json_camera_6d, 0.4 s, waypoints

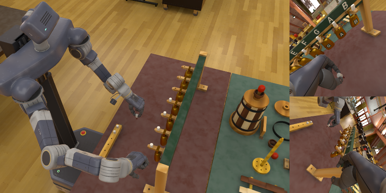R -23 304 1003, 31 71 63, 33 -71 63, 18, tips 15 24 125, 15 70 125, 6 43 74, -10 40 66, -22 39 60. L -44 101 1355, -1 66 75, -93 -27 23, 3, tips 15 -34 124, 16 -59 126, 7 -45 64, -10 -41 57, -22 -42 52. Base. Camera 1256, 0 -66 -75
{"right": {"position": [-0.023, 0.304, 1.003], "rotation": [-0.892, -0.008, 0.453, 0.326, -0.706, 0.629], "gripper": 0.018, "thumb": [0.015, 0.024, 0.125], "index": [0.015, 0.070, 0.125], "middle": [0.006, 0.043, 0.074], "ring": [-0.010, 0.040, 0.066], "little": [-0.022, 0.039, 0.060]}, "left": {"position": [-0.044, 0.101, 1.355], "rotation": [-0.356, 0.696, -0.623, -0.935, -0.270, 0.231], "gripper": 0.003, "thumb": [0.015, -0.034, 0.124], "index": [0.016, -0.059, 0.126], "middle": [0.007, -0.045, 0.064], "ring": [-0.010, -0.041, 0.057], "little": [-0.022, -0.042, 0.052]}, "base": [0.000, 0.000, 0.000]}

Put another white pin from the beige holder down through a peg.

{"right": {"position": [-0.023, 0.304, 1.003], "rotation": [-0.892, -0.007, 0.453, 0.326, -0.705, 0.630], "gripper": 0.018, "thumb": [0.016, 0.023, 0.125], "index": [0.015, 0.070, 0.125], "middle": [0.006, 0.044, 0.074], "ring": [-0.010, 0.040, 0.065], "little": [-0.021, 0.039, 0.059]}, "left": {"position": [0.031, 0.031, 1.346], "rotation": [-0.354, 0.697, -0.623, -0.935, -0.268, 0.232], "gripper": 0.000, "thumb": [0.015, -0.041, 0.122], "index": [0.017, -0.051, 0.123], "middle": [0.007, -0.045, 0.064], "ring": [-0.010, -0.042, 0.057], "little": [-0.021, -0.041, 0.052]}, "base": [0.000, 0.000, 0.000]}
